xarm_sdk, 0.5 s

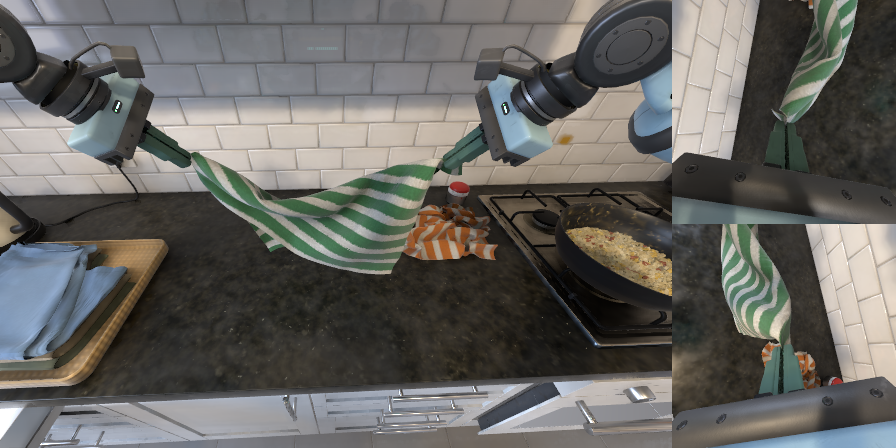R 523 -196 1215, 42 38 -82, 89 2 46, 2. L 521 257 1218, 43 -37 -82, -88 1 -47, 2. Base. Head 0 42. Camera 143 0 1410, 74 0 -67, 0 -100 0
right.set_servo_cartesian([522.5, -195.9, 1215.2, 150.5, -19.2, 101.5])
right.set_gripper_position(19)
left.set_servo_cartesian([521.5, 257.3, 1217.8, -150.4, -19.0, -100.9])
left.set_gripper_position(13)
base.move(0.0, 0.0, 0.0)
head.move(0.0, 41.9)

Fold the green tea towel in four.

right.set_servo_cartesian([522.5, -195.9, 1215.3, 150.4, -19.2, 101.6])
right.set_gripper_position(4)
left.set_servo_cartesian([521.5, 257.4, 1217.8, -150.3, -19.0, -100.9])
left.set_gripper_position(0)
